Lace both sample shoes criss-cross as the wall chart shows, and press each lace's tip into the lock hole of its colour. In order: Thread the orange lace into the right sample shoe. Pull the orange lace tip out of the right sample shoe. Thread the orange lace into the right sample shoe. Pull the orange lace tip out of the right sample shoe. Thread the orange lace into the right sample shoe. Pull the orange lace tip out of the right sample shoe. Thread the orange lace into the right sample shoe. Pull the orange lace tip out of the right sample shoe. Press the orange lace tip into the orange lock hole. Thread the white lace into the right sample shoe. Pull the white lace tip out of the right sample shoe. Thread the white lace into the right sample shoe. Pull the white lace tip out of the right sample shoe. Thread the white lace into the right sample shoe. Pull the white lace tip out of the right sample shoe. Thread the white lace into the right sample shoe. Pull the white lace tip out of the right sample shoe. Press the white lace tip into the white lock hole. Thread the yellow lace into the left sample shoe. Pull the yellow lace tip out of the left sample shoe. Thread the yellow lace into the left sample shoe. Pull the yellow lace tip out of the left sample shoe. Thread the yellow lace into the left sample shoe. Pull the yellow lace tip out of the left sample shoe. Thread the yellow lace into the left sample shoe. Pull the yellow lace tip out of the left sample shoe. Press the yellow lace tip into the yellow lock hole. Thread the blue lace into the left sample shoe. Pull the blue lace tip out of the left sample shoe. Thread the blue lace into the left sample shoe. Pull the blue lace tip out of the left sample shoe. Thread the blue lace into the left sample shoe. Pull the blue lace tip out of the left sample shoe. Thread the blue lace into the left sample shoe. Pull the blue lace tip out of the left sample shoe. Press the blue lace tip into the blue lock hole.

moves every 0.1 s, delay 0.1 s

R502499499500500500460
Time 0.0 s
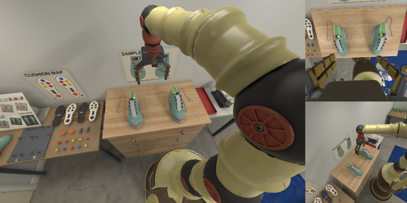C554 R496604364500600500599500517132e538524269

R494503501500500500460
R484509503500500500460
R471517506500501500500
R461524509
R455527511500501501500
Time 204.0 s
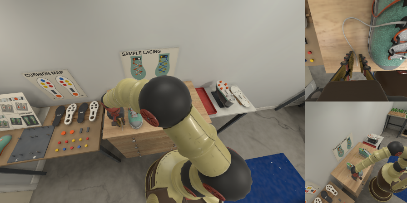C554 R442683338500600500599500516018e506546288

hold
hold
hold
hold
hold
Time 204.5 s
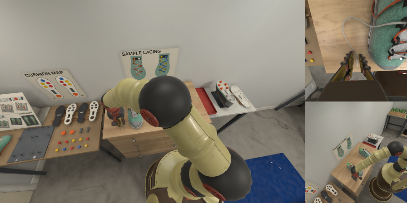C554 R442683338500600500599500516018e506546288

hold
hold
hold
hold
hold
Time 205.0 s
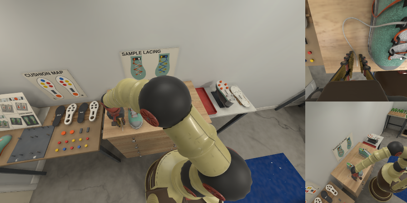C554 R442683338500600500599500516018e506546288

R503503494500495500500
R505508490500490500500
R505510491500491500500
R503508496
R501504499
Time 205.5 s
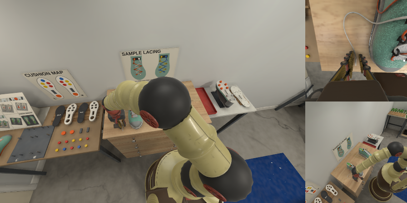C554 R443686335500600500597500526018e505547288

R501502499
R501502499500500500491
R501502499500500500491
R502502499500500500491
hold
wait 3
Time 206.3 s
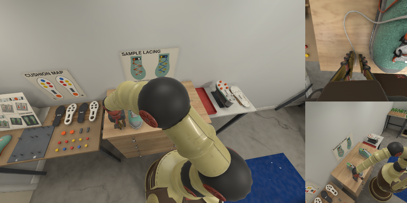C554 R442686335500600500597500526018e505547288

hold
hold
R502502499500500500488
hold
Re489494505
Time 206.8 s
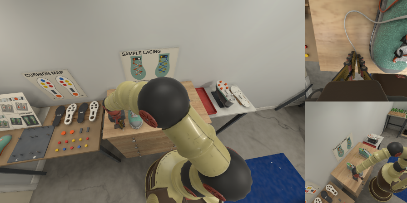C554 R443687335500600500597500526003e505547288

hold
Re491496504
hold
hold
hold
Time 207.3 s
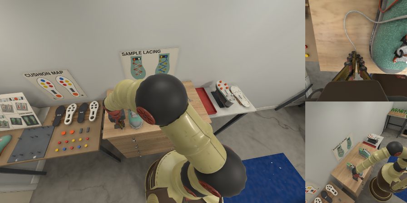C554 R443687335500600500597500526002e504545289

hold
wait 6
R502489500501499500500
R502478502501495501500
R502469508503485503500
R504469512504474504500
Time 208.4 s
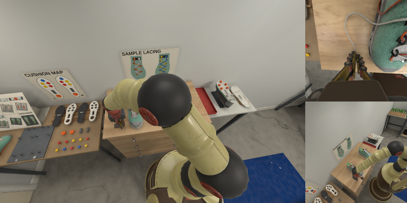C554 R443682336499600501595501531002e508542286

R504469516506468505500
R504470517507466504500
R504472518509465504500
R504473518510465503500
R505474517510465502500
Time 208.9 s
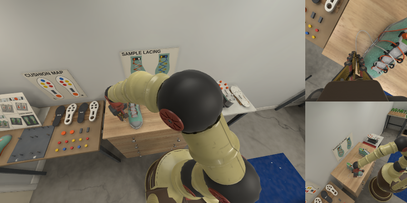C554 R444667345488599510562500578002e518537281

R505476517511466502500
R505477517512466501500
R505478518512466501500
R505478517513466500500
R506481518514468500500
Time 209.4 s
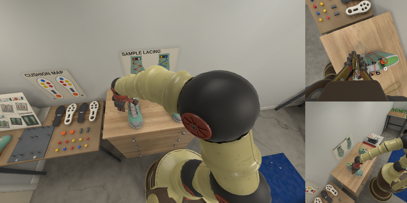C554 R446655354476596518506483598002e525534277

R512487518512475499500
R518495518508483499500
R520502516504491500500
R518507512
R513506507
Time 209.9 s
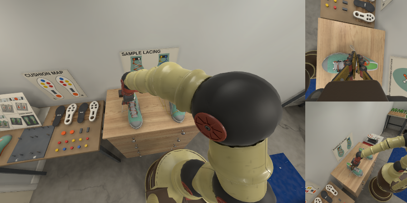C554 R452652363470593523474469592002e529534277

R508502502
R504499500
R503499499
hold
hold
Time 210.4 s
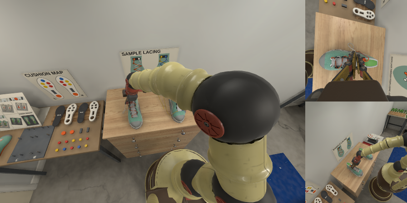C554 R455654365470593523474469592002e529534277

hold
hold
hold
hold
hold
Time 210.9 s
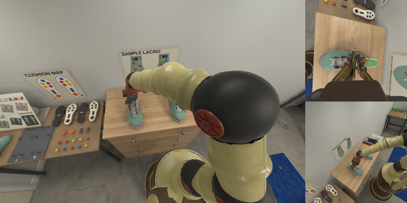C554 R455654364470593523474469592002e529534277

hold
hold
hold
hold
hold
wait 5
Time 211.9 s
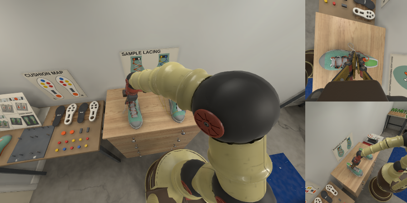C554 R455654364470593523474469592002e529534277

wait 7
R502499499
R503501498
R505502498
R507502499
R507501501
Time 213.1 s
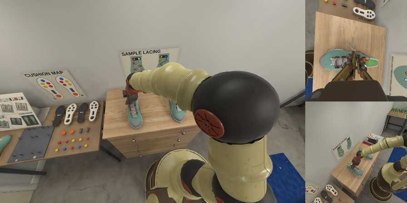C554 R456655364470593523474469592002e530534277

R507500502
R507500502
R507500501
R506500500
R506500501
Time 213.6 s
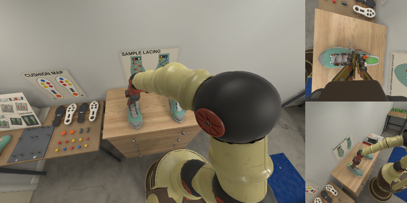C554 R459655365470593523474469592002e530534277

R507500501
R507500502
R506499501
R504499500
hold
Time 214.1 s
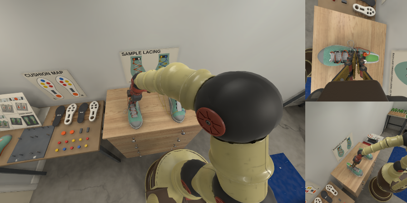C554 R461656366470593523474469592002e531534277

hold
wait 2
R502499500500500500514
R502499500500500500510
hold
hold
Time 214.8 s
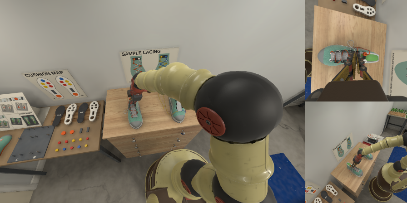C554 R461656366470593523474469592005e531534277

hold
hold
R503496498500500501500
R507488497499500504500
R511483497497499509500
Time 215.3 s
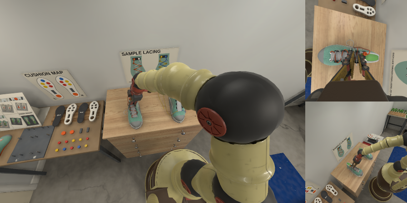C554 R462654366468592522475469592012e532534276

R514487499494499517500
R514495502492498523500
R512499505492498525500
R510499505493498524500
R509499504495499519500
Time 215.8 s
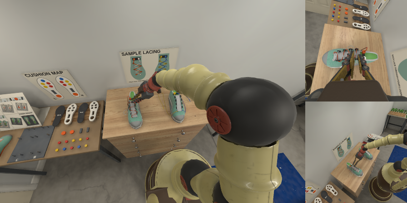C554 R467651367436576510482473595012e537539279

R507500502497499512500
R504500500
hold
hold
hold
hold
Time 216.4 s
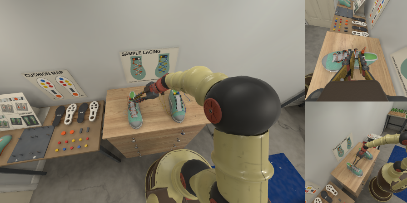C554 R469651368428569507484474595013e538541282

hold
R503503500499500506500
R505506501498499512500
R507508502497498515500
R506507502497498515500
R506507502497498515500
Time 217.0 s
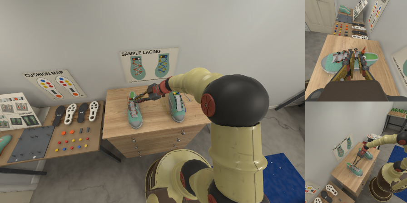C554 R470654369418558504486474596012e539546290

R506507501498498515500
R506507501498499514500
R504506501498499512500
R500505500499499508500
R496503499500499504500
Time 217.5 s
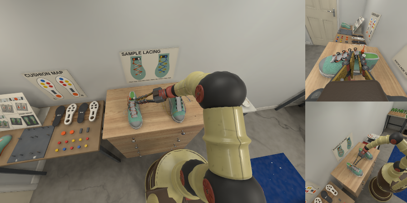C554 R472658370407537499489476596012e541555302

R494502499500500502500
R495501499
R498501499
hold
Re498506491
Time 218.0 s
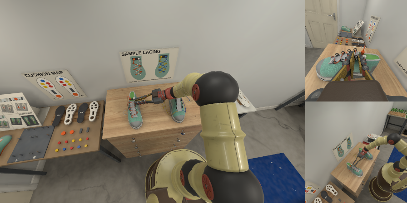C554 R470659370406535499490476596013e541556303

hold
hold
R501499499500500500488
hold
hold
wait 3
